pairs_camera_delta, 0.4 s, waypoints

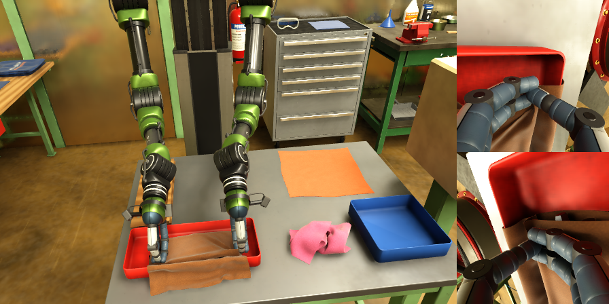R -176 267 847, 9 99 -5, 6 5 100, 0, tips 0 0 141, 12 3 144, -12 3 144. L 33 246 861, 10 99 10, 4 9 -99, 0, tips 0 1 141, 12 -2 144, -12 -7 145. Base. Camera 1560, -4 -84 -54

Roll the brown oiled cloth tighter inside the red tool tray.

R: position x=+1 y=+3 z=-3 rotation rx=-3.3 ry=+0.4 rz=-0.2 thumb thumb_x=+0 thumb_y=+12 thumb_z=-7 index index_x=+0 index_y=-12 index_z=-6 middle middle_x=+0 middle_y=-12 middle_z=-6 | L: position x=+0 y=+4 z=-4 rotation rx=-2.6 ry=+0.3 rz=-0.3 thumb thumb_x=+0 thumb_y=-12 thumb_z=-7 index index_x=+0 index_y=+9 index_z=-4 middle middle_x=+0 middle_y=+14 middle_z=-7 | base forward=+0 left=+0 turn_left=+0.0
